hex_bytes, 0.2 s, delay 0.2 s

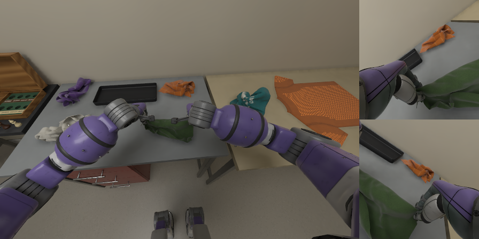R 50 469 322, 0 100 3, 0 -3 100, 0, tips 14 38 125, 22 49 125, 6 48 126, -10 43 56. L -164 469 325, 0 100 3, 9 3 -100, 0, tips 15 -38 125, 21 -51 126, 3 -47 125, -10 -43 56. Base. Head -5 55. Camera 1342, 0 82 57, 100 0 0

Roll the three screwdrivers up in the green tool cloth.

84485E77B7D17FE7D1FFF8008008008008008008008008008008008007C37C477685B7EB81FFFF800800800800800800800800800800800800800800800800800
